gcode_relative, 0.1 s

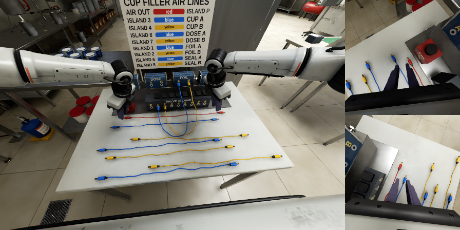R 537 -270 946, 9 -32 -94, -97 -24 -1, 24. L 544 207 927, 14 31 -94, 92 -39 0, 24. Base. Head -5 50. Camera 147 -7 1369, 64 -6 -77, -9 -100 0

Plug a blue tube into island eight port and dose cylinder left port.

T1 G91 G1 X-0.9 Y-2.5 Z-9.0 A-0.2 B-0.1 C-1.9 S23.6
T2 G91 G1 X-3.0 Y10.6 Z-5.5 A0.0 B0.5 C4.6 S23.6
